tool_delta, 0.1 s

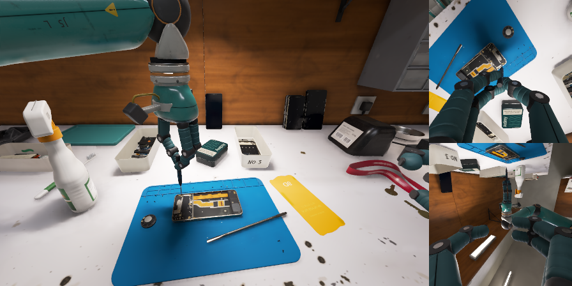R 220 115 142, -87 0 49, -49 1 -87, 33, tips 0 -26 130, 12 25 131, -12 24 131. L -71 183 268, -1 100 1, -82 -2 57, 0, tips 0 9 145, 12 -7 147, -12 2 144. Base. Head -1 29. Camera 1047, 0 48 88, 100 0 0

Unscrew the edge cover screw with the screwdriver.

R500500500500500500501t500500500i500500500m500500500 L498502501500501461500t500489495i500518491m500504498 B500500500 E500499
